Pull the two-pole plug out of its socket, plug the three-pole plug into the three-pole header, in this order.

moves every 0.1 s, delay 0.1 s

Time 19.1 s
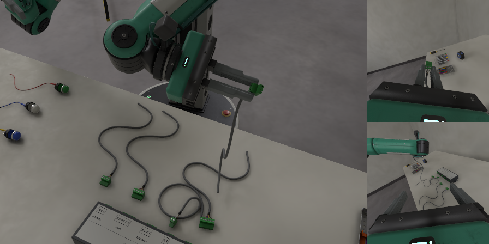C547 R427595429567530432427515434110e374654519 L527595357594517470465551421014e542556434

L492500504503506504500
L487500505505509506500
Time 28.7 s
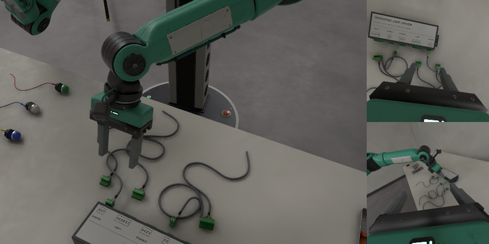C547 R427595429567530433427515434110e374654519 L466644360485594469410501545061e552579429

done
